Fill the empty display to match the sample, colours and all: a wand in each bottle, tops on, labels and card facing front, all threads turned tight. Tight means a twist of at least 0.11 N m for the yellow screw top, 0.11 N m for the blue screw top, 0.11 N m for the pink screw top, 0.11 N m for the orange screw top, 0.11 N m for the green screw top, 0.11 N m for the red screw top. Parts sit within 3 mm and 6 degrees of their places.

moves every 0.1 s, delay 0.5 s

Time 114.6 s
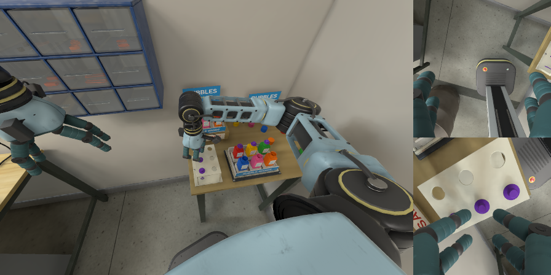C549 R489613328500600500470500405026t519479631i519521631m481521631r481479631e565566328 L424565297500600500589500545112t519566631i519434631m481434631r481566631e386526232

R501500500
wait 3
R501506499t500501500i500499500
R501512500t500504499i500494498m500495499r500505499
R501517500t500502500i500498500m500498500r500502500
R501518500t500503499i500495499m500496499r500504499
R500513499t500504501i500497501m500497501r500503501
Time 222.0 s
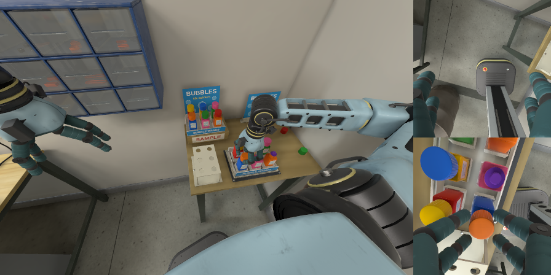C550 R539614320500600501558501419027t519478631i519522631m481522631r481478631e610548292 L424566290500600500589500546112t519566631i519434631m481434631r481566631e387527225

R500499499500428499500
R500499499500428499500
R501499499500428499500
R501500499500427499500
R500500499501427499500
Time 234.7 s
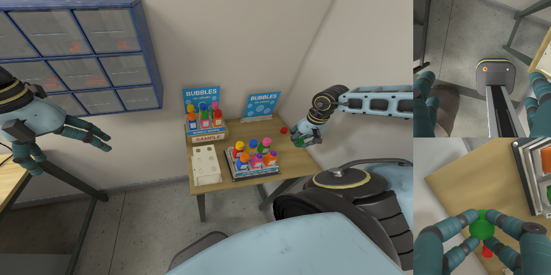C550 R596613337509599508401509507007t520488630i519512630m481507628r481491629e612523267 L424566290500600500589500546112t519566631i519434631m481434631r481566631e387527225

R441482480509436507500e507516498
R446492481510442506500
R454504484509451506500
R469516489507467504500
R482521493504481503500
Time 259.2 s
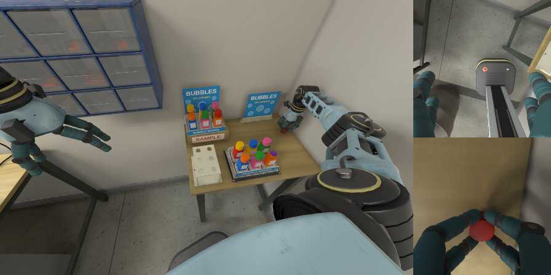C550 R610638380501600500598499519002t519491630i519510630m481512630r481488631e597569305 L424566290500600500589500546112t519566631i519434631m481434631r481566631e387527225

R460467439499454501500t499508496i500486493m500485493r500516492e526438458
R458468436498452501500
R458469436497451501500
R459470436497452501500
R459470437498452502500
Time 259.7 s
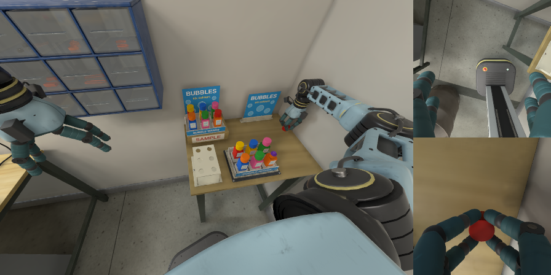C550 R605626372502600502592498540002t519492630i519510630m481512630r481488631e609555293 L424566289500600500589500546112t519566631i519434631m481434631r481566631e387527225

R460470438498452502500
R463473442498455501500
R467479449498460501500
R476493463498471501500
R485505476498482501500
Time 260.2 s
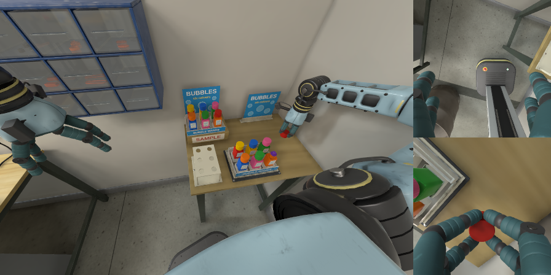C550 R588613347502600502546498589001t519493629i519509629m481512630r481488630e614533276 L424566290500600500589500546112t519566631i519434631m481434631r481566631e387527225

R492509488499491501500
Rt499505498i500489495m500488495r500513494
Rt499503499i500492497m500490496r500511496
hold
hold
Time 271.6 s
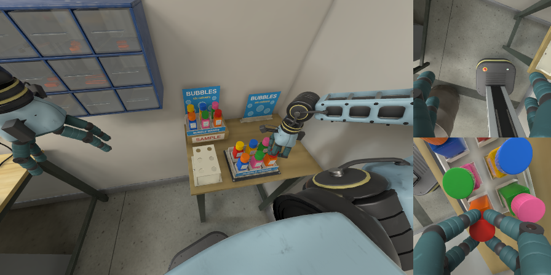C550 R570615325501600501542499591002t519491630i519509630m481511630r481489630e612525272 L424566290500600500589500546112t519566631i519434631m481434631r481566631e387527225

R500500499501573500500
R500500499501573500500
R500500499501573500500
R500500499501573500500
R500500499502573500500
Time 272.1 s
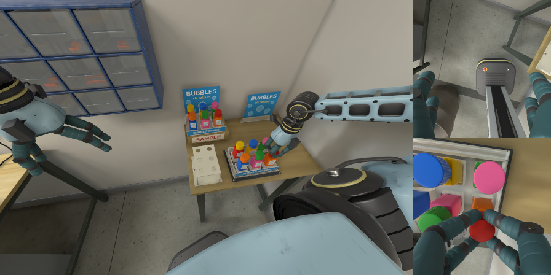C550 R570616325501600500600499499002t519491630i519509630m481511630r481489630e611523273 L424566290500600500589500546112t519566631i519434631m481434631r481566631e387527225

R500500498501573500500
R500501499501573501500
R500501499501573501500
R500500499501573500500
R500500499501573500500
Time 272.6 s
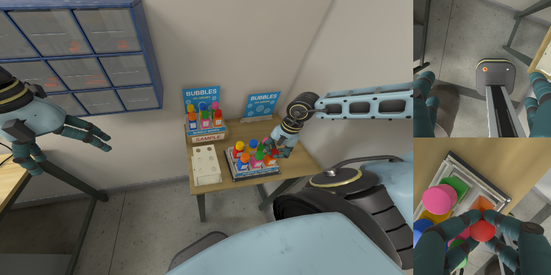C550 R570616325501600500558500419002t519491630i519509630m481511630r481489630e609520273 L424566290500600500589500546112t519566631i519434631m481434631r481566631e387527225

R500500499501570500500
R500500499501564501500
R500500499501557501500
R500500499500551501500
R500500499500546500500t499505498i500492496m500491496r500509496
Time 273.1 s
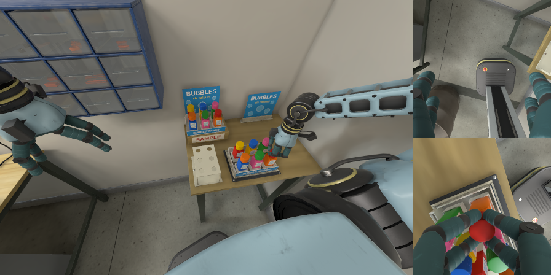C550 R570616325501600501460501408002t519491630i519509630m481511630r481489630e606516274 L424566290500600500589500546112t519566631i519434631m481434631r481566631e387527225

R500500499500541500500t499507497i500490495m500489495r500511495
R500500499500538500500t499509496i500488494m500487494r500512494
R500500499501536500500t500510496i500487494m500484494r500514494
R500499499500493500500m500484493
hold
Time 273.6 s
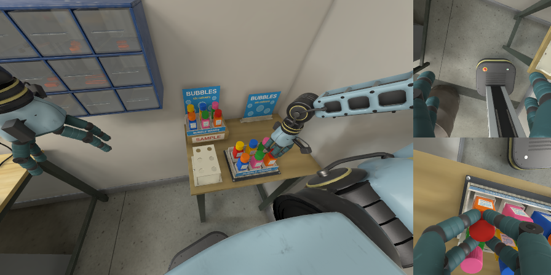C550 R570616325501600501405501470001t519491630i519508630m481511630r481489630e603512276 L424566290500600500589500546112t519566631i519434631m481434631r481566631e387527225

hold
hold
hold
R500500499500494500500t499506497i500490494m500486493r500514493
R500500499500489500500t499500499i500497497m500492496r500507496
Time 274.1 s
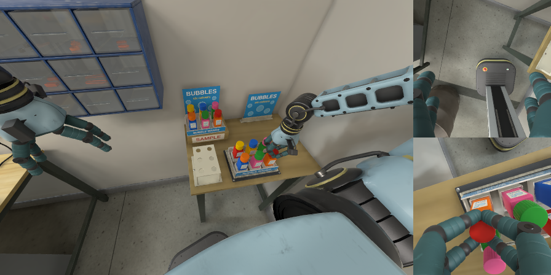C550 R570616325501600501400501503000t519493629i519506629m481512630r481489630e602511276 L424566290500600500589500546112t519566631i519434631m481434631r481566631e387527225

R500499499500484500500t499491501i500508501m500503500r500497500
R500499499500482500500t499486502i500514502m500509501r500492501
R500499498500481500500t499485503i500515503m500510502r500492501
R500500499500481499500i500513502m500509501r500493501
R500500499500481499500t500497501i500510502m500506501
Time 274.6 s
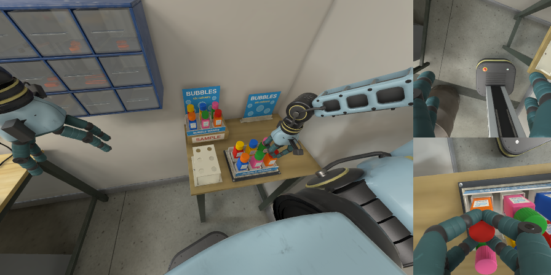C550 R570616325501600501401501489000t519494629i519507629m481512630r481488630e602511276 L424566290500600500589500546112t519566631i519434631m481434631r481566631e387527225

R500498499500482499500i500503500m500502500r500499500
R500490499500486500500t500501500i500498500m500499500
R500480500500491500500
R501470510502492500500
R503466523503491501500
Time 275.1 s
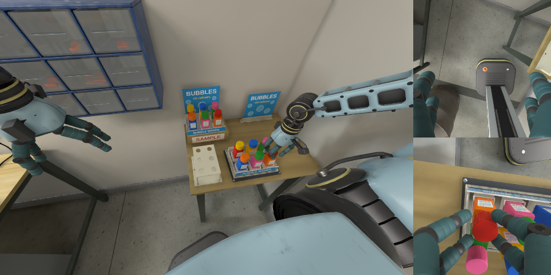C550 R570616325501600501407501464028t518478632i519522631m481522631r481479631e603513276 L424566290500600500589500546112t519566631i519434631m481434631r481566631e387527225

R505471543505485501500
R507479559507480501500
R509487569509476500500
R509489574511474499500
R509489574512472498500
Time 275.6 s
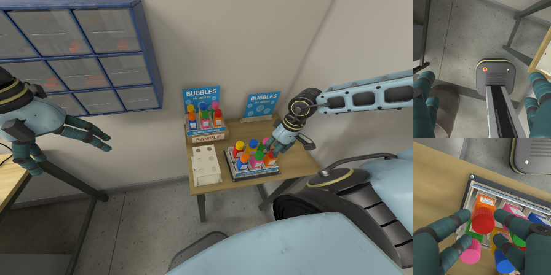C550 R570610327501600502415502448027t519479632i519522631m481522631r481479631e604512272 L424566290500600500589500546112t519566631i519434631m481434631r481566631e387527225

R509488574514471497500
R508488574515469496500
R508487574516468495500
R509487573517466493500e487524533
R509486572518465492500
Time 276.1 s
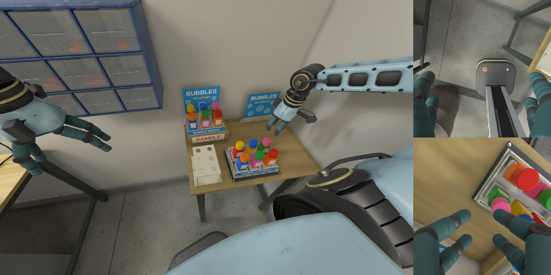C550 R573602352498599512434508425026t519479632i519521631m481522631r481479631e607523283 L424566290500600500589500546112t519566631i519434631m481434631r481566631e387527225

R506486567518466490500
R503486559518468490500
R501489546515475491500
R501492532512481493500
R501495518
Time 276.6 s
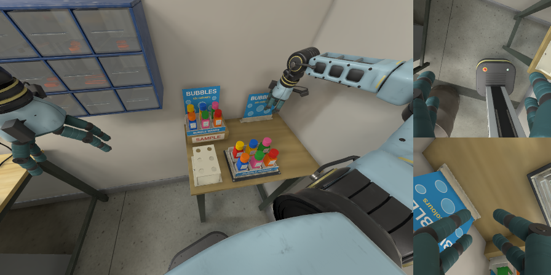C550 R576597383494596529474527407026t519479632i519521631m481522631r481479631e604535296 L424566290500600500589500546112t519566631i519434631m481434631r481566631e387527225

R500497508505495498500
R500498502
hold
hold
R500506499500501500500t500502499i500499500m500499500
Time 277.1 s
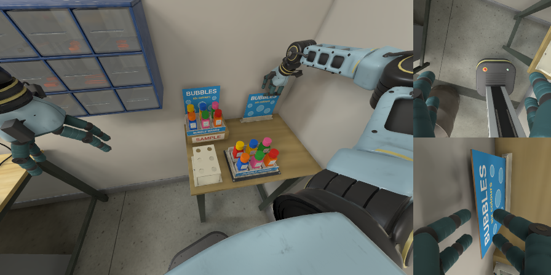C550 R578592404491589544514545412026t519479632i519521631m481522631r481479631e595533305 L424566290500600500589500546112t519566631i519434631m481434631r481566631e387527225

R500513499t500505498i500494498m500494498r500505498
R500520499500502500500t500503500i500497500m500497500r500503500
R499522499t500503499i500496499m500496499r500504499
R499521499t500505499i500492498m500492498r500508498
R499517498t500499501i500500501m500500501r500500501
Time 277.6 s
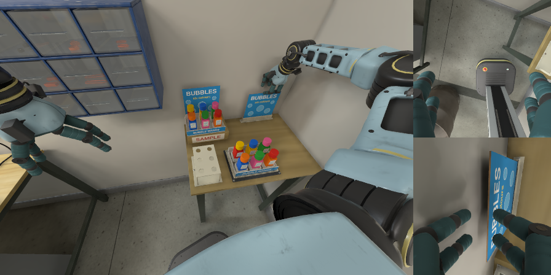C550 R578592406491588546517547413026t519479632i519521631m481522631r481479631e595533305 L424566290500600500589500546112t519566631i519434631m481434631r481566631e387527225

R500511498t500498501m500502501
Ri500504501
hold
Rt500505500i500495500m500495500r500505500
Ri500495500m500495500r500505500
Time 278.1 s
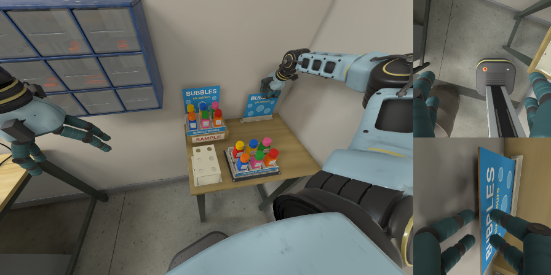C550 R578600406492588546515547413013t519485630i519514630m481514630r481485629e594535306 L424566290500600500589500546112t519566631i519434631m481434631r481566631e387527225

Rt500505500m500495500r500505500
Rt500505500i500495500m500495500r500505500
Rt500505500i500495500m500495500r500505500
Rt500505500i500495500m500495500r500505500
Rt500505500i500495500m500495500r500505500
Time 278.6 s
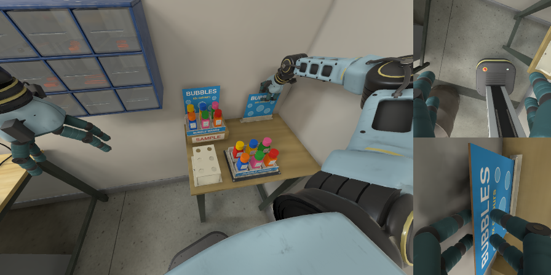C550 R578602406492588546515547413014t519485631i519515631m481515631r481485631e594536306 L424566290500600500589500546112t519566631i519434631m481434631r481566631e387527225

Rt500502499i500497499m500497499r500503499
Rt500505497i500493496m500493496r500507496
Rt500506496i500490495m500490495r500510495
R499498498500500499500
R500495496495500498500
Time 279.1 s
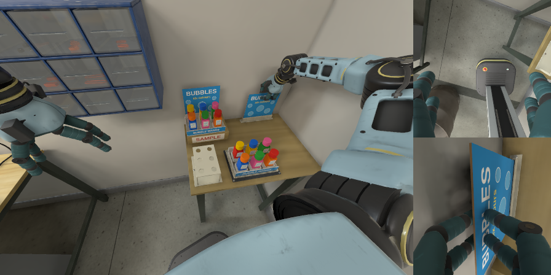C550 R578602406492588546515547413001t519492632i519509632m481509632r481491632e595536306 L424566290500600500589500546112t519566631i519434631m481434631r481566631e387527225

R501492493489500498500
R501490491483500497500
R501488489480500497500
R500487489480500496500
R500486488482500496500
R500485488484500497500
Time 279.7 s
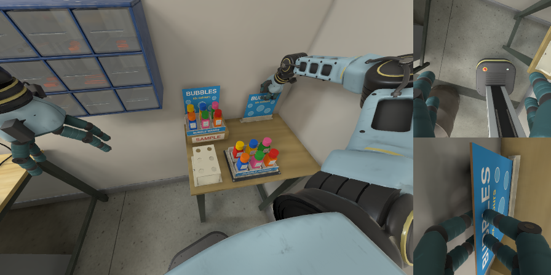C550 R578601405493590542516543411000t519492630i519508631m481508631r481492631e593535307 L424566290500600500589500546112t519566631i519434631m481434631r481566631e387527225

R500483488486500497500
R500481487487500498500
R500480486489500498500t500504499i500491496r500506497
R498480483491500498500
R495482479494500498500
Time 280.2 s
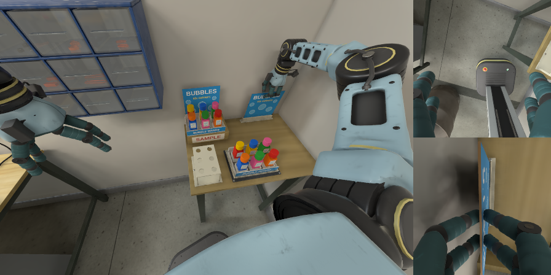C550 R579597401497599517517517403000t519493630i519508631m481508631r481494630e582534315 L424566290500600500589500546112t519566631i519434631m481434631r481566631e387527225

R487485469497500498500
R478489458499500498500
R470491447e544477463
R464492441501500498500e543486463
R461492438e538493466
